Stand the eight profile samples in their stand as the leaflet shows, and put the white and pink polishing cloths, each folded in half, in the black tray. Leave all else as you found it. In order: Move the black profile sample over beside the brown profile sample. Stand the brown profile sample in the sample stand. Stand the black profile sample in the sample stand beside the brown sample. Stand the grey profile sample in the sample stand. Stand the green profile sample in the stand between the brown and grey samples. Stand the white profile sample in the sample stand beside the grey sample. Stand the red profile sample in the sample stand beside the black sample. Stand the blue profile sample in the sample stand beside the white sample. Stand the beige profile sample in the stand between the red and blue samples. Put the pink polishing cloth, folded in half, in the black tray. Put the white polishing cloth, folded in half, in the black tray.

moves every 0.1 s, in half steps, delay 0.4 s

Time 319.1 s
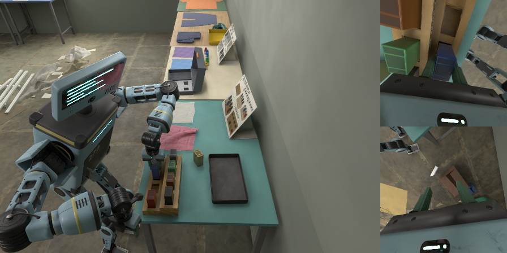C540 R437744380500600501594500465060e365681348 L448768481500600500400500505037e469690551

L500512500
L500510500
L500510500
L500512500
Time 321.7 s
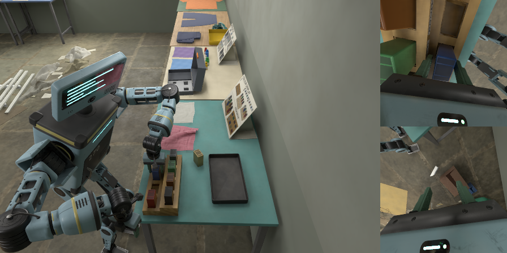C540 R437744380500600501594500465060e365681348 L448775481499600500400499505053e469695551

L564440534500482500505e489466556
L585466544500478500500e489484562
L593490550500476500500e489500559
L597500552500476500500e489506553
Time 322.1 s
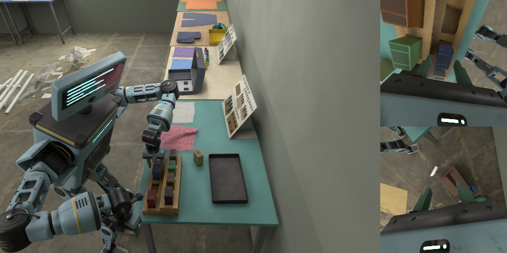C540 R437744380500600501594500465060e365681348 L448762481500600500400500504053e469688554

L600500552500476500505e490508545
L597500552500476500500e492510535
L597500552500474500500e493508525
L597502552501474499500e495506518
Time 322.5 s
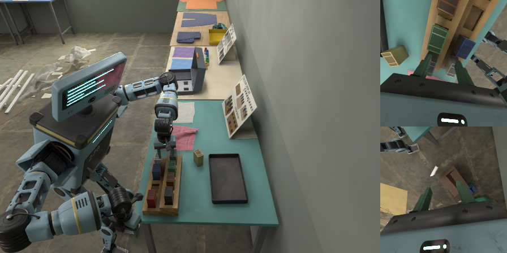C540 R437744380500600501594500465060e365681348 L465754490500600500401500489058e466684566

L594504549500476497504
L582526541500480497500
L564546534500484500500
L537550520500490500500
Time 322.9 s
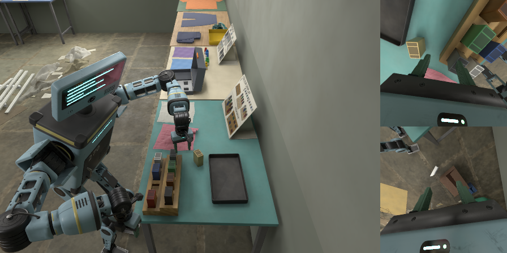C540 R437744380500600501594500465060e365681348 L484754500499600500404499473063e464686575

L515542508
L503524500
hold
hold
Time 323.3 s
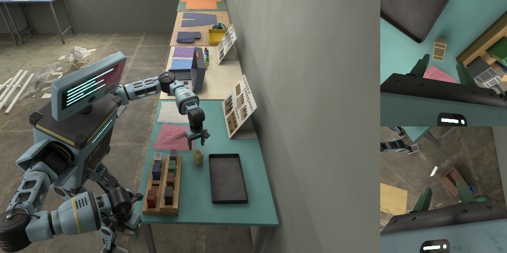C540 R437744380500600501594500465060e365681348 L503758510500600500410499457067e465690576

hold
L497516500501502499492
L497534500
L497552500500502500500e505516490
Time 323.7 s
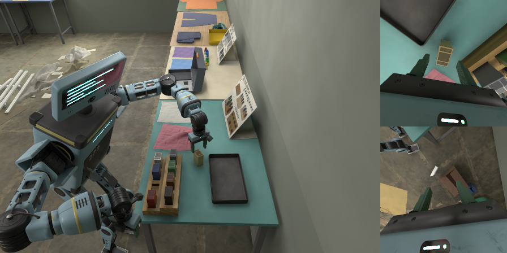C540 R437744380500600501594500465060e365681348 L507765512500600500411499454067e465693575

L500560500
L500552500
L500540500
L500520500
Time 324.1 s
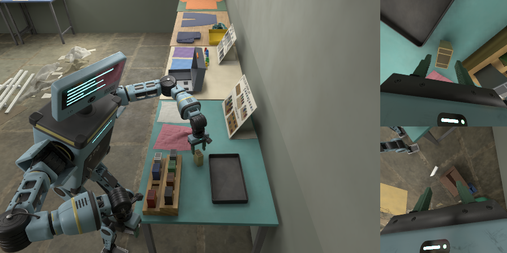C540 R437744380500600501594500465060e365681348 L506770512500600500411500455059e465695575

hold
hold
L500500500500500500460
L500500500500500500460
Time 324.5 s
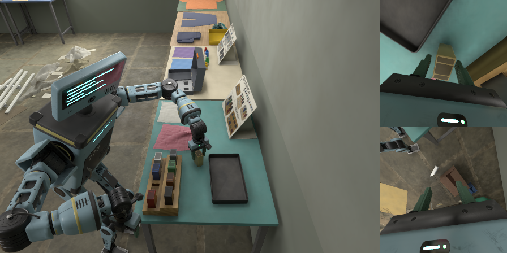C540 R437744380500600501594500465060e365681348 L506780512500600500411500455059e466699573

L500500500500500500460
L500500500500500500460
L500500500500500500490
L500500500500500500490
L500500500500500500490
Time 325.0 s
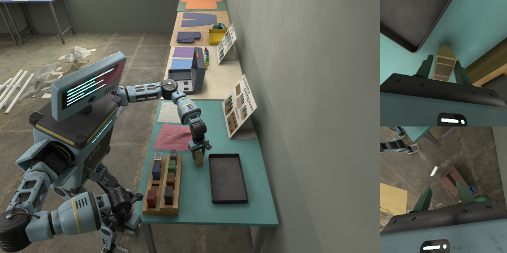C540 R437744380500600501594500465060e365681348 L506780512500600500411500455043e466700573

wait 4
L500484500
L500466500
L497440497
L489424491
L477414478500506500500e497452500
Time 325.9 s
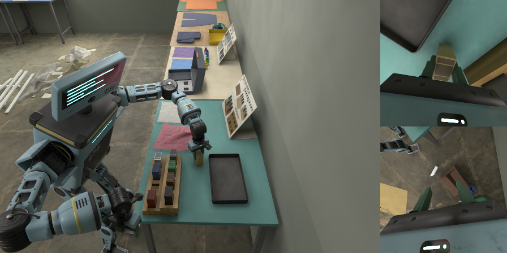C540 R437744380500600501594500465060e365681348 L506780512500600500410500455037e466700573

L464414467501510501500
L452420457501512501500
L444428451500514500500
L443432450500514500500
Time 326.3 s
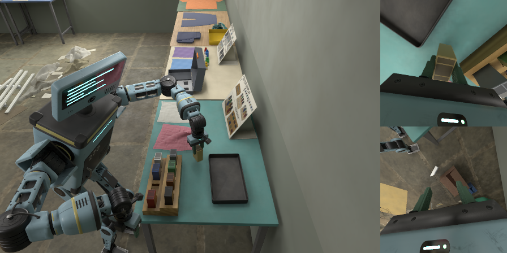C540 R437744380500600501594500465060e365681348 L505766510500600500410500456037e465695575

L443432450500514500500
L440436447500516500500e500460467
L434444444500516500500e499458463
L430460439500516500500
